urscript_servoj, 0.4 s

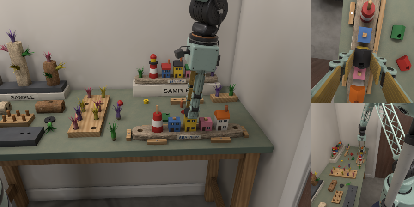R joints 13 41 108 5 35 -151, 733 -149 112, -5 6 -100, 73 68 1, 43. Torso joints 144. Base. Camera 55 -567 544, 67 58 -46, 66 -76 -1
servoj([0.2319, 0.7223, 1.8846, 0.0887, 0.6025, -2.6297])
rq_move(192)
set_torso([0.144])
set_base([0.000, 0.000, 0.0000])

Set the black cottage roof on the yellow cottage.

servoj([0.2305, 0.7136, 1.8894, 0.0832, 0.6007, -2.6237])
rq_move(206)
set_base([0.000, 0.000, -0.0002])
